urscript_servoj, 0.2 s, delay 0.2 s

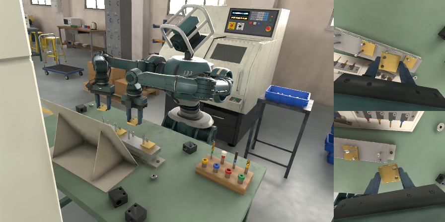R joints 102 58 -91 112 -81 96 35, 415 -254 154, 0 -1 -100, 33 -94 1, 49. L joints 103 10 -93 89 -76 90 -95, 428 -27 156, -1 0 -100, -11 99 0, 49. Torso joints 368. Base. Camera 1121 612 631, -76 -51 -41, -57 82 6
servoj([1.7782, 1.0210, -1.5951, 1.9622, -1.4152, 1.6793, 0.6076]) # right
rq_move(141) # right
servoj([1.8024, 0.1743, -1.6264, 1.5506, -1.3305, 1.5641, -1.6599]) # left
rq_move(141) # left
set_torso([0.368])
set_base([0.000, 0.000, 0.0000])

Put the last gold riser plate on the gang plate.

servoj([1.7636, 0.8449, -1.6118, 1.8710, -1.4204, 1.6302, 1.0311]) # right
rq_move(169) # right
servoj([1.7772, 0.1812, -1.6377, 1.5299, -1.3672, 1.5518, -1.8023]) # left
rq_move(169) # left
set_torso([0.367])
